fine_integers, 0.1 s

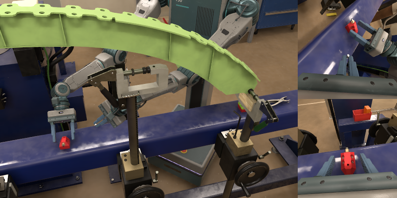R 923 -221 36, 63 54 -56, 66 -76 0, 65. L 813 -121 82, 30 -65 -70, -14 -76 64, 4. Camera 1435 499 936, -66 -39 -65, -51 86 0
92328,-22067,3641,-23561,-8797,-12545,6517,81336,-12097,8151,23891,-309,4347,443

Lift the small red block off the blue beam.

92304,-22115,2082,-23580,-8785,-12543,6517,81339,-12093,8126,23888,-310,4347,21
